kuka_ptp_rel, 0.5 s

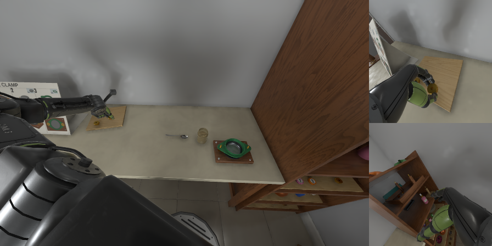R joints -44 32 112 138 102 -75 70, 206 -453 431, 80 47 -37, 53 -85 6, 96, tips 15 -12 123, 21 106 124, 4 106 125, -13 107 122, -28 104 102. L joints 23 93 -56 82 49 -45 111, 356 714 73, 24 0 -97, -7 -100 -1, 24, tips 15 -28 124, 23 -66 125, 5 -67 125, -10 -40 59, -21 -40 54. Torso joints 451. Base. Head 29 47. Camera 89 41 619, 59 33 -73, 49 -87 0

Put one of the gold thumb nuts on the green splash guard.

R: PTP_REL {A1 -0.02, A2 0.04, A3 0.02, A4 0.04, A5 -0.02, A6 0.01, A7 0.08}
L: PTP_REL {A1 6.11, A2 4.39, A3 1.26, A4 18.37, A5 -2.71, A6 -10.98, A7 2.68}
L: GRIP(8.7)
L: SET_ring({ring_x 0.1, ring_y -0.9, ring_z -1.7})
L: SET_little({little_x -0.6, little_y -1.7, little_z -3.0})
